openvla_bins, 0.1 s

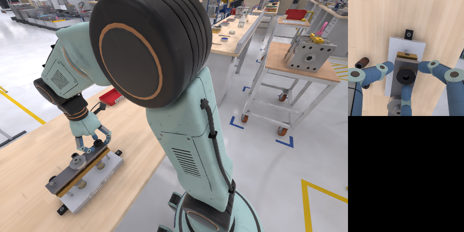R -303 104 528, 0 72 70, 64 54 -55, 45, tips 0 -31 147, 26 15 147, -26 15 147. Base. Head -66 45. Camera 1467, 0 -71 -70

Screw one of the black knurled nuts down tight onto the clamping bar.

128 128 128 128 125 125 80 128 128 128 128 128 128 128 128 128 128 128 128 128 128
